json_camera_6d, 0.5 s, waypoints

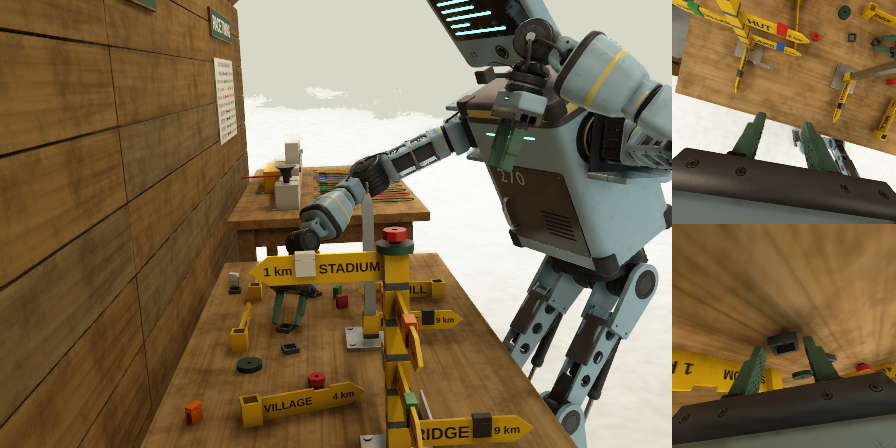R -123 241 1541, -17 92 -35, 93 4 -36, 50. L 291 -110 1085, -25 95 20, -12 -23 97, 47. Base. Camera 610, -4 -97 -23
{"right": {"position": [-0.123, 0.241, 1.541], "rotation": [0.318, 0.387, 0.865, 0.932, 0.038, -0.360], "gripper": 0.050}, "left": {"position": [0.291, -0.110, 1.085], "rotation": [-0.961, -0.218, -0.171, -0.119, -0.232, 0.965], "gripper": 0.047}, "base": [0.000, 0.000, 0.000]}

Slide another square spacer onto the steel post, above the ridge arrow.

{"right": {"position": [-0.124, 0.246, 1.541], "rotation": [0.318, 0.387, 0.866, 0.932, 0.039, -0.360], "gripper": 0.029}, "left": {"position": [0.291, -0.110, 1.086], "rotation": [-0.961, -0.219, -0.171, -0.119, -0.232, 0.965], "gripper": 0.047}, "base": [0.000, 0.000, 0.000]}
